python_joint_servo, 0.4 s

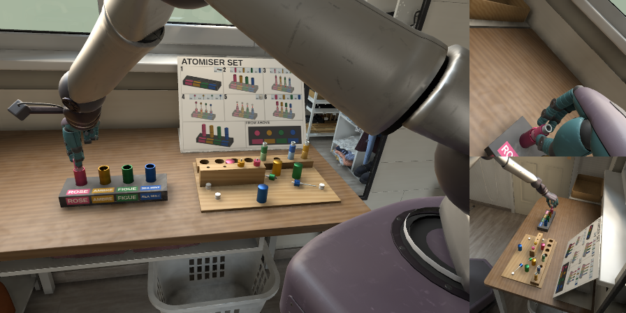R joints -40 66 -20 64 -13 16 47, 704 319 98, 8 3 -100, 100 4 8, 10, tips 16 33 124, 24 58 126, 6 58 125, -10 43 56, -22 42 51. Torso joints 683. Camera -31 339 479, 76 -45 -47, -48 -87 7
arm.servo_j([-0.696, 1.146, -0.341, 1.114, -0.233, 0.279, 0.820])
arm.gripper.move(0.010)
arm.move_thumb(0.016, 0.033, 0.124)
arm.move_index(0.024, 0.058, 0.126)
arm.move_middle(0.006, 0.058, 0.125)
arm.move_ring(-0.010, 0.043, 0.056)
arm.move_little(-0.022, 0.042, 0.051)
torso.move(0.683)

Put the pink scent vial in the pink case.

arm.servo_j([-0.700, 1.180, -0.351, 1.104, -0.229, 0.261, 0.833])
arm.gripper.move(0.000)
arm.move_thumb(0.017, 0.044, 0.121)
arm.move_index(0.022, 0.051, 0.124)
arm.move_middle(0.006, 0.053, 0.123)
arm.move_ring(-0.010, 0.044, 0.056)
arm.move_little(-0.021, 0.042, 0.051)
